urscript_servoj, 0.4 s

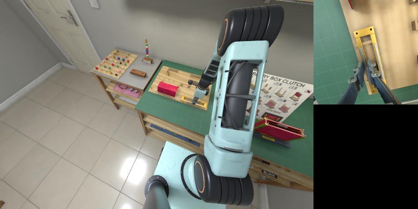R joints -20 46 -13 106 19 30 83, 500 76 34, 0 0 -100, 100 2 0, 12. Torso joints 399. Base. Camera -18 163 720, 48 21 -85, 40 -91 0
servoj([-0.3455, 0.7993, -0.2309, 1.8552, 0.3278, 0.5262, 1.4511])
rq_move(234)
set_torso([0.399])
set_base([0.000, 0.000, 0.0000])

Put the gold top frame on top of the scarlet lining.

servoj([-0.3695, 0.7192, -0.2626, 1.8699, 0.3065, 0.5943, 1.4675])
rq_move(255)
